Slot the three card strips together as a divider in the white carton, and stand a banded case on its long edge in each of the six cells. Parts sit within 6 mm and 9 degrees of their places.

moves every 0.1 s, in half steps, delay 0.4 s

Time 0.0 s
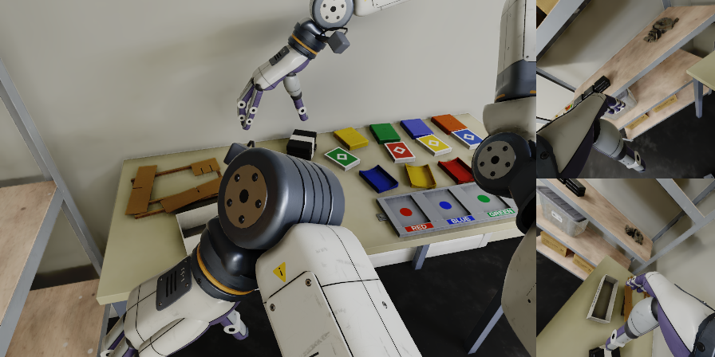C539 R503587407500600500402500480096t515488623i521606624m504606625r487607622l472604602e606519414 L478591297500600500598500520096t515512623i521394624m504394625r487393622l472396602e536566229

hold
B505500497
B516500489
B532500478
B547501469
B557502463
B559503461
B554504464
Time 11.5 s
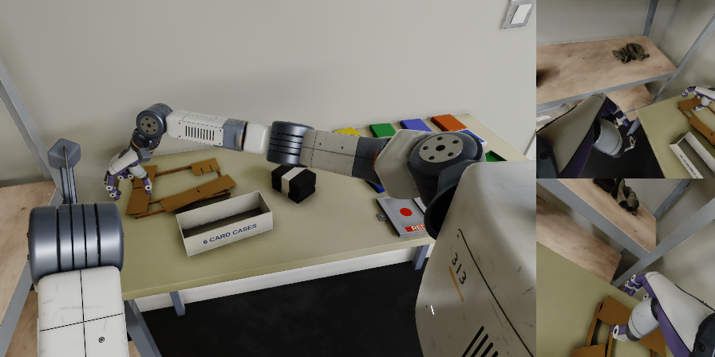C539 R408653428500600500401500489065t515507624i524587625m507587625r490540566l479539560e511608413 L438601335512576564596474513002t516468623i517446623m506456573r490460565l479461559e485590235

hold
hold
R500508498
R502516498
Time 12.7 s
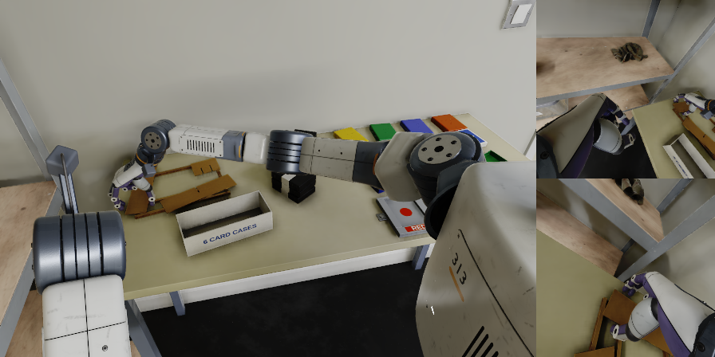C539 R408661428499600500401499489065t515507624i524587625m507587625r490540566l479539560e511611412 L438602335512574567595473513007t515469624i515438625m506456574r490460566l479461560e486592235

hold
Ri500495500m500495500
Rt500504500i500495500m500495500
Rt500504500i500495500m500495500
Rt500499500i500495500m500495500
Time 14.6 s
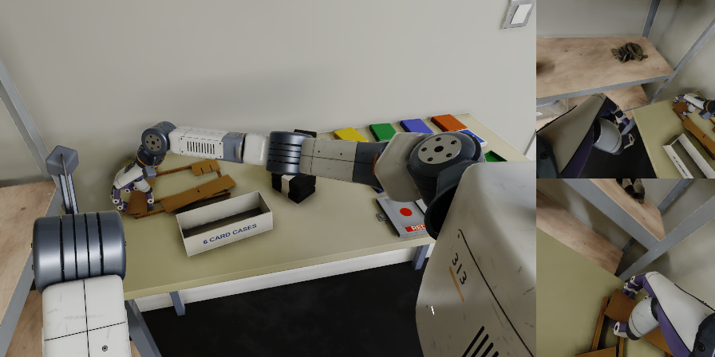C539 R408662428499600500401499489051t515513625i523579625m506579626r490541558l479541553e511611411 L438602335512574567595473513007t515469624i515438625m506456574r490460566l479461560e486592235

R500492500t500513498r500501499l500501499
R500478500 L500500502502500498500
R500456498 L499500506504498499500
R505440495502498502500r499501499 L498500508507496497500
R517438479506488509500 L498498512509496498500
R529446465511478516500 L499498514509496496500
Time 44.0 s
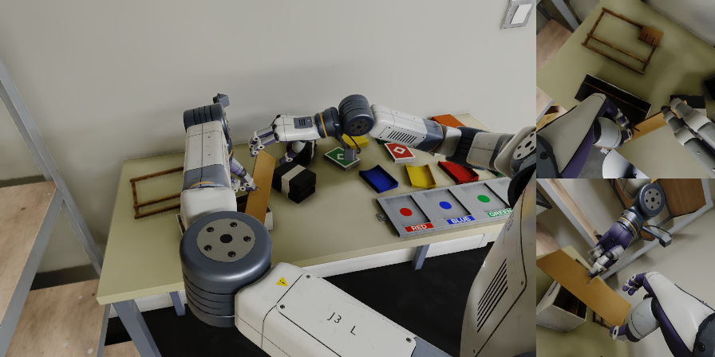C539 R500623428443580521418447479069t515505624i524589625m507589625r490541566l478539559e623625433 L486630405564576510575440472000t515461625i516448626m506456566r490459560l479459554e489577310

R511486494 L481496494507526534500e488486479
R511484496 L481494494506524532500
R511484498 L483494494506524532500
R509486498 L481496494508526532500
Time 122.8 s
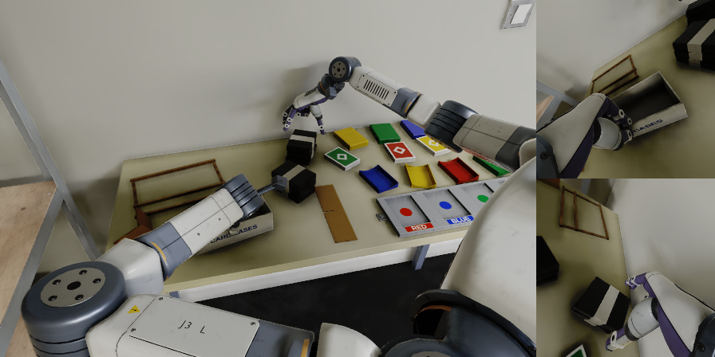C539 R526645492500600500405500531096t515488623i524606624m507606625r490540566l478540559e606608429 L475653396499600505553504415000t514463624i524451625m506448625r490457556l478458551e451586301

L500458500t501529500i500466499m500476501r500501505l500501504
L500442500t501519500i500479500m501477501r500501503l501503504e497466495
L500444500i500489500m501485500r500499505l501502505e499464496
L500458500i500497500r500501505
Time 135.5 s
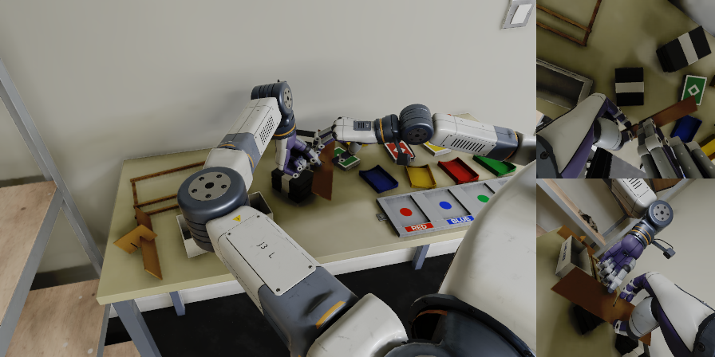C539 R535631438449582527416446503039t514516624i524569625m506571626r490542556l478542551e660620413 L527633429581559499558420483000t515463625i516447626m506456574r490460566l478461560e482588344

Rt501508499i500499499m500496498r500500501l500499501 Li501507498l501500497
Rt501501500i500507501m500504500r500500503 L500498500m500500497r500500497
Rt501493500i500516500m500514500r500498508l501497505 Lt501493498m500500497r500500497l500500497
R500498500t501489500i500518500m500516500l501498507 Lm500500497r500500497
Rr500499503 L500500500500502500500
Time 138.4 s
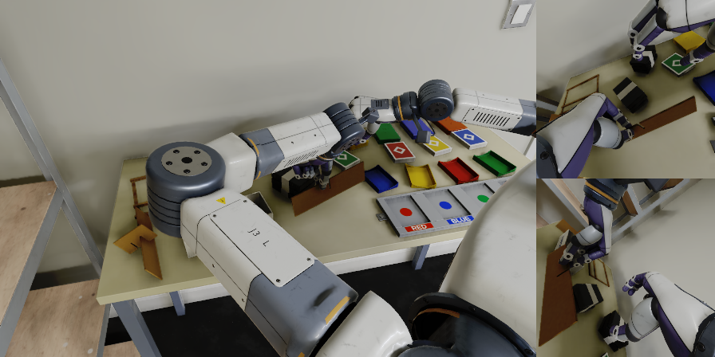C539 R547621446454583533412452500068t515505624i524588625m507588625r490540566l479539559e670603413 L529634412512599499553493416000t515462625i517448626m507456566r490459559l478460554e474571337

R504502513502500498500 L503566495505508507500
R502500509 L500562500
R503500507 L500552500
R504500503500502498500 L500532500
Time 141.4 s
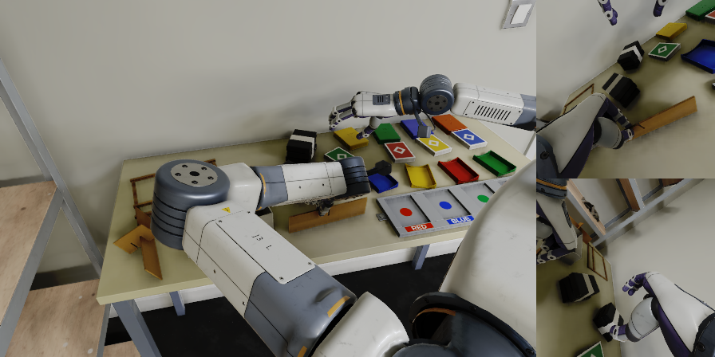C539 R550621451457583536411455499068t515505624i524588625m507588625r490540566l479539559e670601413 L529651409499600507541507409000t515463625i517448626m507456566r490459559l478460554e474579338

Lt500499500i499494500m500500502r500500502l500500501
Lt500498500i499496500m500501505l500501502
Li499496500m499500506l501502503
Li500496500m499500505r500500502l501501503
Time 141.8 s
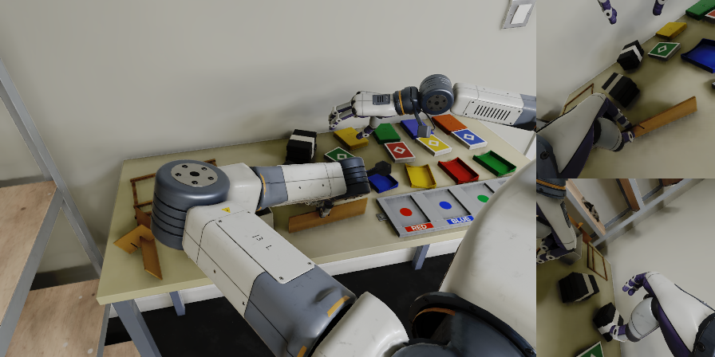C539 R550621451457583536411455499068t515505624i524588625m507588625r490540566l479539559e670601413 L529652409499600507541506409000t515466625i516446626m507456566r490459559l478460554e474579338

Li500496500m500500503
Li500496500m500500502r500500502l500500502
Li499496500r500500502
Li499495500
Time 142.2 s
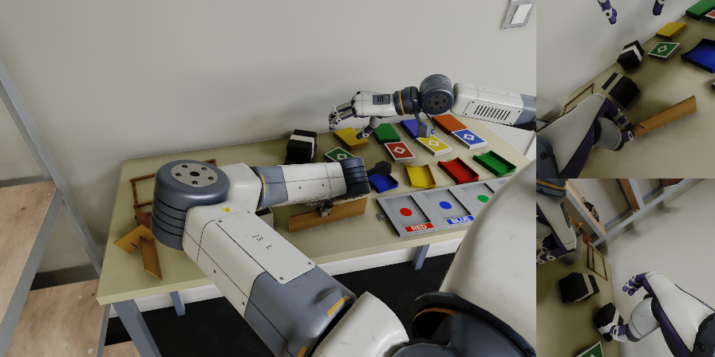C539 R550621451457583536411455499068t515505624i524588625m507588625r490540566l479539559e670601413 L529652409499600507541506409000t515464625i516446626m506456572r490459562l479462557e474579338

Li499495500r500500502l500499501
Li499495500
Li499495500
Li499495500
Li500495500
Li500496500
Li500496500
Li499496500
Li499495500
Li499495500
Li499495500
Li499495500
Li499495500
Li500495500
Li500496500
Li500496500
Li499496500
Li499495500
Li499495500
Li499495500
Li499495500
Li499495500
Li500495500
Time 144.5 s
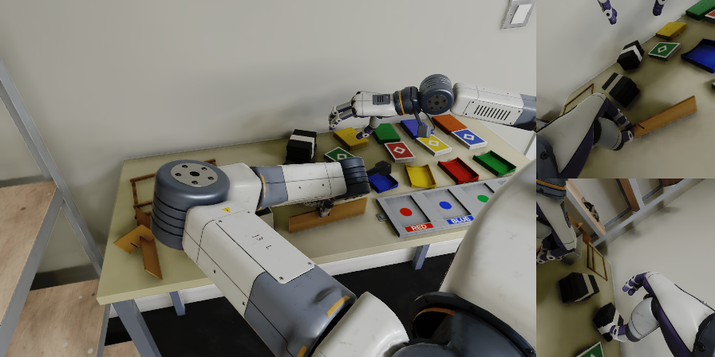C539 R550621451457583536411455499068t515505624i524588625m507588625r490540566l479539559e670601413 L529652409499600507541506409000t515464625i516447626m506456574r490459566l479461560e474579338

Li500496500
Li500496500
Li499496500
Li499495500
Li499495500
Li499495500
Li499495500
Li499495500
Li499495500
Li500495500
Li500496500
Li500496500
Li499496500
Li499495500
Li499495500
Li499495500
Li499495500
Li499495500
Li500495500
Li500496500
Li499496500
Li499496500
Lt500501500i499491501
Li499491501
Li499491501
Li499494500
Li499495500
Li499495500
Li499495500
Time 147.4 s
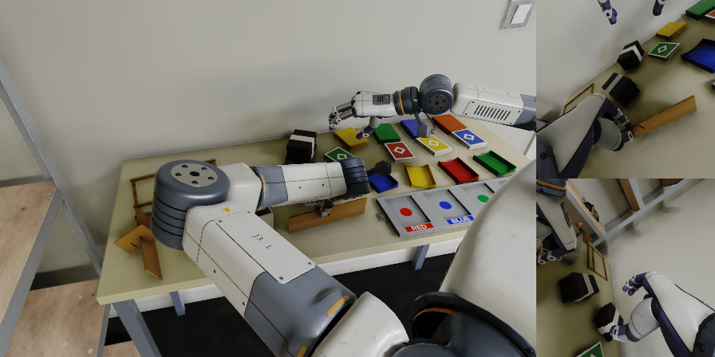C539 R550621451457583536411455499068t515505624i524588625m507588625r490540566l479539559e670601413 L529652409499600507541506409001t515465625i516443627m506456574r490459566l479461560e474579338

Li499495500
Li499495500
Li499495500
Li499495500
Li499495500
Li499495500
Li499495500
Li499495500
Li499496500
Li499496500
Li499496500
Li499495500
Li499495500
Li499495500
Li499495500
Li499495500
Li499495500
Li499496500
Li499496500
Li499496500
Li499495500
Li499495500
Li499495500
Li499495500
Li499495500
Li499495500
Li499496500
Li499496500
Li499496500
Li499495500
Li499495500
Li499495500
Li499495500
Li499495500
Li499495500
Li499495500
Li499496500
Li499496500
Li499496500
Li499495500
Li499495500
Li499495500
Li499495500
Li499495500
Li499495500
Li499496500
Li499496500
Li499496500
Li499495500
Li499495500
Li499495500
Li499495500
Li499495500
Li499495500
Li499496500
Li499496500
Li499496500
Li499495500
Li499495500
Li499495500
Li499495500
Li499495500
Li499495500
Li499495500
Li499496500
Li499496500
Li499496500
Li499495500
Li499495500
Li499495500
Li499495500
Li499495500
Li499495500
Li499496500
Li499496500
Li499496500
Li499495500
Li499495500
Li499495500
Li499495500
Li499495500
Li499495500
Li499496500
Li499496500
Li499496500
Li499495500
Li499495500
Li499495500
Li499495500
Li499495500
Li499495500
Li499495500
Li499496500
Li499496500
Li499496500
Li499495500
Li499495500
Li499495500
Li499495500
Li499495500
Li499495500
Li499496500
Li499496500
Li499496500
Li499495500
Li499495500
Li499495500
Li499495500
Li499495500
Li499495500
Li499496500
Li499496500
Li499496500
Li499495500
Li499495500
Li499495500
Li499495500
Li499495500
Li499495500
Li499496500
Li499496500
Li499496500
Li499495500
Li499495500
Li499495500
Li499495500
Li499495500
Li499495500
Li499495500
Li499496500
Li499496500
Li499496500
Li499495500
Li499495500
Li499495500
Li499495500
Li499495500
Li499495500
Li499496500
Li499496500
Li499496500
Li499495500
Li499495500
Li499495500
Li499495500
Li499495500
Li499495500
Li499496500
Li499496500
Li499496500
Li499495500
Li499495500
Li499495500
Li499495500
Li499495500
Li499495500
Li499496500
Li499496500
Li499496500
Li499495500
Li499495500
Li499495500
Li499495500
Li499495500
Li499495500
Li499496500
Li499496500
Li499496500
Li499495500
Li499495500
Li499495500
Li499495500
Li499495500
Li499495500
Li499496500
Li499496500
Li499496500
Li499495500
Li499495500
Li499495500
Li499495500
Li499495500
Li499495500
Li499495500
Li499496500
Li499496500
Li499496500
Li499495500
Li499495500
Li499495500
Li499495500
Li499495500
Li499495500
Li499496500
Li499496500
Li499496500
Li499495500
Li499495500
Li499495500
Li499495500
Li499495500
Li499495500
Li499496500
Li499496500
Li499496500
Li499495500
L500500498i499495500
L503500496i499495500
Li499495500
Li499495500
L500500498i499495500
Li499496500e500492500
Li499496500
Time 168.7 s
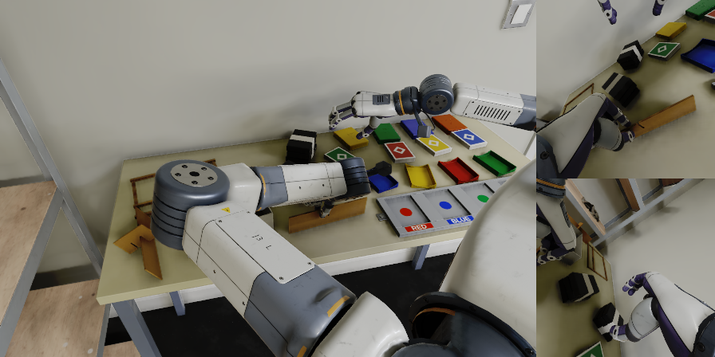C539 R550621451457583536411455499068t515505624i524588625m507588625r490540566l479539559e670601413 L530652409499600507541506409001t515465625i516442627m506456574r490459566l479461560e474579338

L500498500i499496500
Li499495500
Li499495500
Li499495500
Li499495500
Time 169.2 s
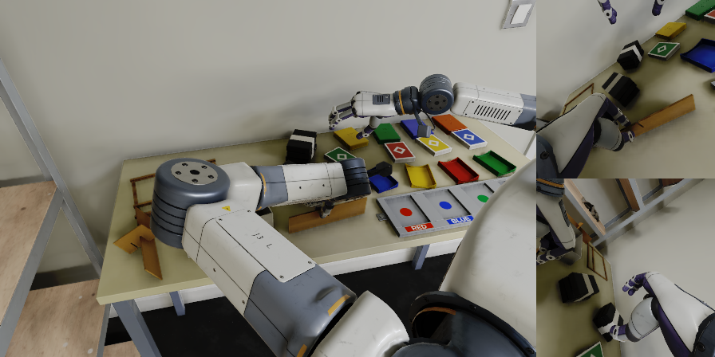C539 R550621451457583536411455499068t515505624i524588625m507588625r490540566l479539559e670601413 L530652408499600507541506409001t515465625i516442627m506456574r490459566l479461560e474578338

Li499495500
Li499495500
Li499496500
Li499496500
Li499496500
Li499495500
Li499495500
Li499495500
Li499495500
Li499495500
Li499495500
Li499496500
Li499496500
Li499496500
Li499495500
Li499495500
Li499495500
Li499495500
Li499495500
Li499495500
Li499496500
Li499496500
Li499496500
Li499495500
Li499495500
Li499495500
Li499495500
Li499495500
Li499495500
Li499496500
Li499496500
Li499496500
Li499495500
Li499495500
Li499495500
Li499495500
Li499495500
Li499495500
Li499496500
Li499496500
Li499496500
Li499495500
Li499495500
Li499495500
Li499495500
Li499495500
Li499495500
Li499496500
Li499496500
Li499496500
Li499495500
Li499495500
Li499495500
Li499495500
Li499495500
Li499495500
Li499496500
Li499496500
Li499496500
Li499495500
Li499495500
Li499495500
Li499495500
Li499495500
Li499495500
Li499496500
Li499496500
Li499496500
Li499495500
Li499495500
Li499495500
Li499495500
Li499495500
Li499495500
Li499496500
Li499496500
Li499496500
Li499495500
Li499495500
Li499495500
L500498500i499495500
L500494502i499495500
L500490502i499495500
L500484502i499496500
L500480500i499496500
L500472500i499496500
L500458500i499495500
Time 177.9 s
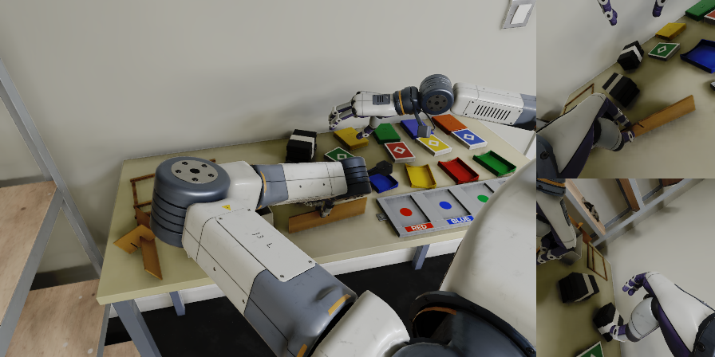C539 R550621451457583536411455499068t515505624i524588625m507588625r490540566l479539559e670601413 L530651409499600507541506409001t515465625i516442627m506456574r490459566l479461560e474578338

L500446500i499495500
L500450500i499495500e499468494
L500464500i499495500e499470494
L500482500i499495500e502484498
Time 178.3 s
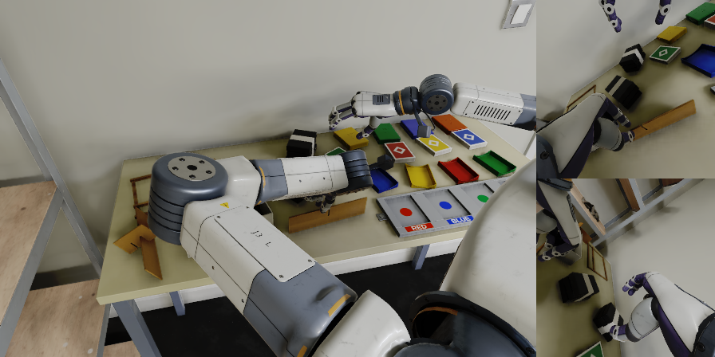C539 R550621451457583536411455499068t515505624i524588625m507588625r490540566l479539559e670601413 L530646408499600507541506409001t515465625i516442627m506456574r490459566l479461560e474575337

Li499495500
Li499496500
Li499496500
Li499496500
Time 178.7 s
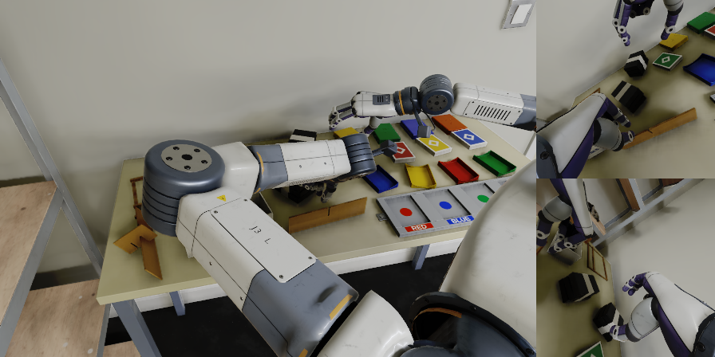C539 R550621451457583536411455499068t515505624i524588625m507588625r490540566l479539559e670601413 L530638409499600507541507409001t515465625i516442627m506456574r490459566l479461560e474570336

Li499495500
Li499495500
Li499495500
Li499495500
Lt500505501i500490501m500500505
Lt500519502i501477502m499498521
Lt500535501i502462499m499478542
Lt500539498i505462497m500445544
Lt500530496i506477497m501447529
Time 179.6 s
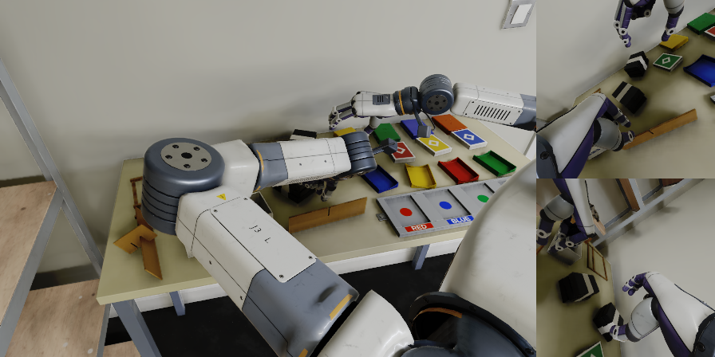C539 R550621451457583536411455499068t515505624i524588625m507588625r490540566l479539559e670601413 L530638409499600507541506409002t515466625i516441627m506457575r490459566l479461560e474570336

Li505485496m501463508
Lt500506498i504493498m501482500
hold
hold
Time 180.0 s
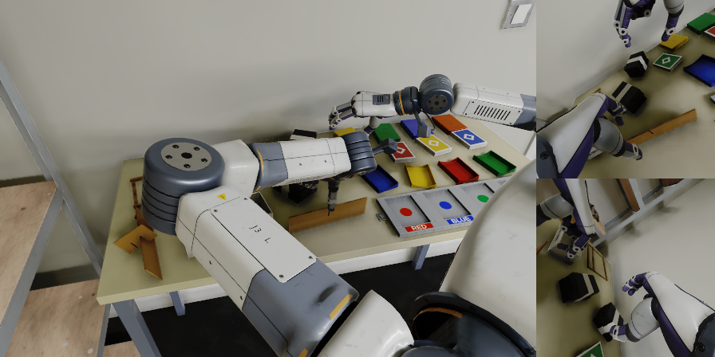C539 R550621451457583536411455499068t515505624i524588625m507588625r490540566l479539559e670601413 L530638409499600507541506409085t515506625i520401626m505412625r490459566l479461560e474570336

hold
L488500498t500490502i500505501m500506500
L473498494502500498500t500483502i500512501m500512500
L445498489503502495500t500484501i500513501m500512500
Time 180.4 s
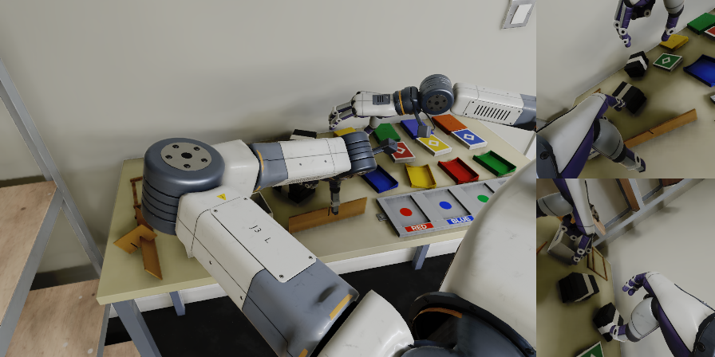C539 R550621451457583536411455499068t515505624i524588625m507588625r490540566l479539559e670601413 L530638409499600507541506409096t515512623i524394624m506394625r490459566l479461560e474570336

L422498484504502493500t500489500i500511500m500512500
L398496481504502491500t500490500i500511500m500512500e432506413
L388496479506500489500t500486500i500511500m500512500e437500406
L384494479506500489500t500487500i500511500m500512500
R500500500 L382494478506500489500t500490500i500511500m500512500
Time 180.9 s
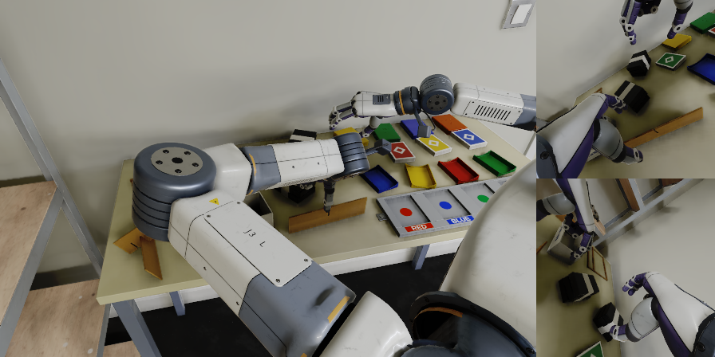C539 R550621451457583535411454499068t515505624i524588625m507588625r490540566l479539559e670601413 L523638407501600508540507409074t515496625i524407626m506406625r490459566l479461560e467571329

L384494479504502489500t500491500i500512500m500512500
L384496479504502489500t500491500i500513500m500512500
L382496478506502489500t500499499i500502499m500502499e474504415
L382498478506500489500t500494499i499504499m500504499r500500498l500500498
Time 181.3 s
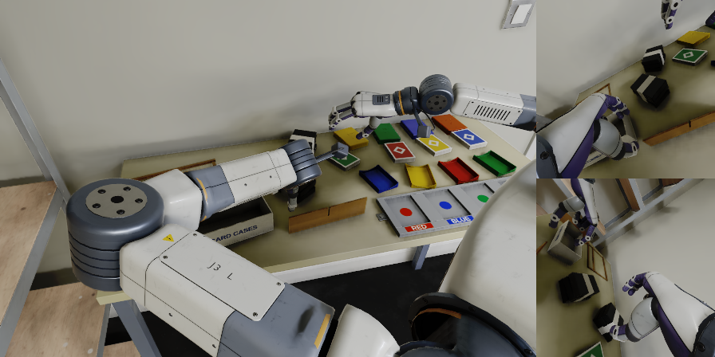C539 R550621451457583535411455499068t515505624i524588625m507588625r490540566l479539559e670601413 L502637404508599511540507409046t515482625i524421626m506421625r490459566l479461560e455571310

L384496479506500489500t500499500m500501500r500501500l501500500
L384496479504502489500t500494499i500505500m500504500r500500499l500500499
L384496479504502489500r500500497l500500498
L382496478506502489500t500499500i500499500m500501500r500500501l500500501
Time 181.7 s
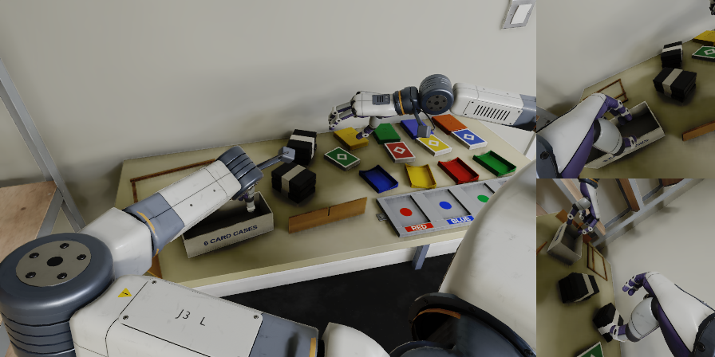C539 R550621451457583535411455499068t515505624i524588625m507588625r490540566l479539559e670601413 L480636400515598514540507408028t515475624i524431625m506431625r490459566l479461560e450573294

L382496478506500489500t500496500i499500500m500502500r499500500l501500500
L382496478506502489500t500501500i500501500m500501500r500500503l500500502e497526477
L384496479504502489500t500497499i500503500m500502499r500500499l500500499
L382496478506502489500t500503500i501501500m500500501r500500501l500500501
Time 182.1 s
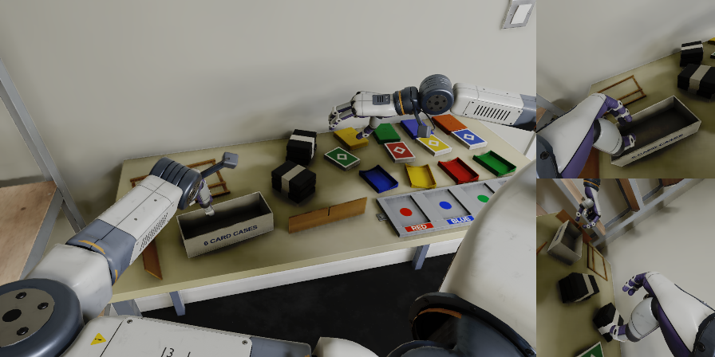C539 R550621451457583535411455499068t515505624i524588625m507588625r490540566l479539559e670601413 L459635396523596517540507408019t515469623i524436625m506435625r490459563l478461558e448575283

L384498479506502489500t500502501m500500501r500500501
L390504478506502491500
L411524484504502493500
L437542489503500495500
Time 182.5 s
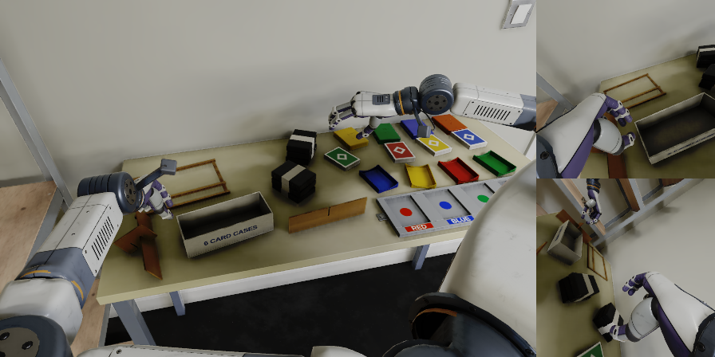C539 R550621451457583536411455499068t515505624i524588625m507588625r490540566l479539559e670601413 L437634392531593521539507408016t515468623i523437625m506436624r490460565l479461559e447582280

L466548495
L486538497
L498520500
L500508500
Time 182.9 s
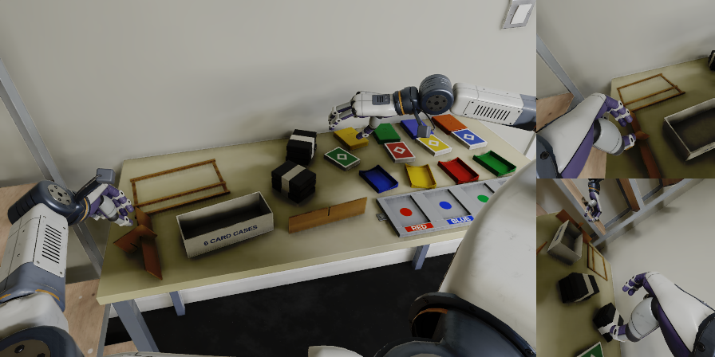C539 R550621451457583536411455499068t515505624i524588625m507588625r490540566l479539559e670601413 L417636389537590523539508408019t515471624i524436625m506436626r490460566l479461560e448589285

L500500500
hold
hold
L500510500t500498499m500502499e500498502
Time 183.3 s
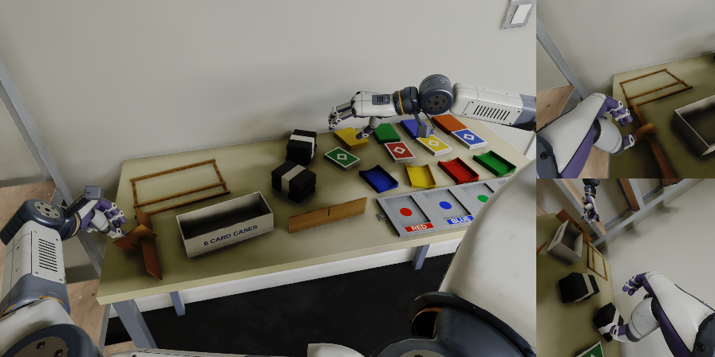C539 R550621451457583536411455499068t515505624i524588625m507588625r490540566l479539559e670601413 L415643388537590524539508408019t515471624i524436625m506436626r490460566l479461560e448593286

L500520500t500494499i499502500m500504499r500500498l500500498e502504502
L500532500500500502500t500498499i499500500m500501499r499500500l501500500e501510504
L500536502t500496499i499501499m500502499r500500499l500500499
L500532500t500501501i500502501m500500501r500500501l500500501
L500524500t500499500i500501500m500501500
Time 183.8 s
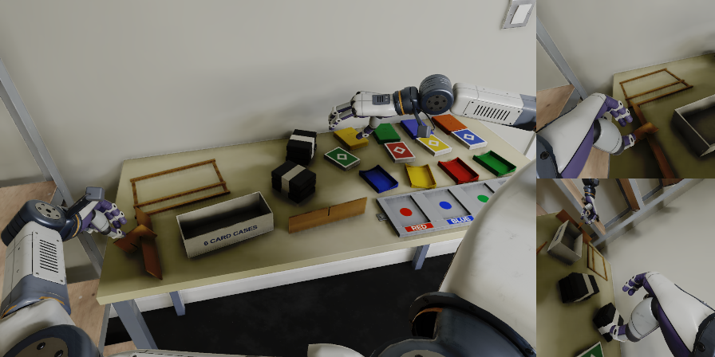C539 R550621451457583536411455499068t515505624i524588625m507588625r490540566l479539559e670601413 L414644388537590524539508408018t515469624i524436625m506437625r490460566l479461560e448593286

L500512500t500498500i500501500m500501500r500500498l500500498
L500506500t500501500i501501500m500499500r500500501l501500500
Lt500502501m500499501r500500501
hold
